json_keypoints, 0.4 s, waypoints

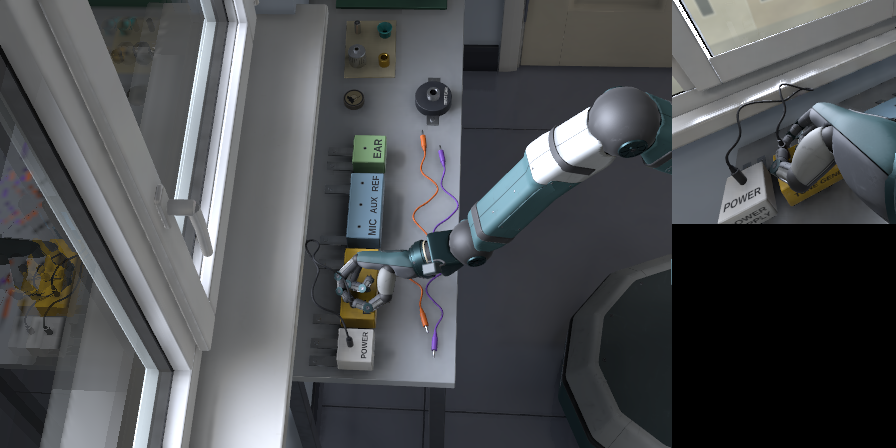R 677 272 54, 41 76 -50, 88 -47 1, 0, tips 18 37 105, 19 56 108, 7 45 63. Camera 400 1032 1766, 17 -46 -87, -97 -22 -7
{"arm": {"points": [627.1, 180.2, 113.1, 668.1, 276.5, 53.6, 685.7, 267.1, 53.7], "thumb": [18.3, 36.5, 105.4], "index": [18.7, 55.8, 107.9], "middle": [6.7, 44.9, 63.0]}}

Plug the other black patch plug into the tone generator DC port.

{"arm": {"points": [624.9, 178.7, 100.5, 665.4, 274.8, 40.4, 683.0, 265.4, 40.4], "thumb": [20.3, 56.5, 93.4], "index": [23.6, 36.8, 93.9], "middle": [6.7, 44.9, 62.9]}}
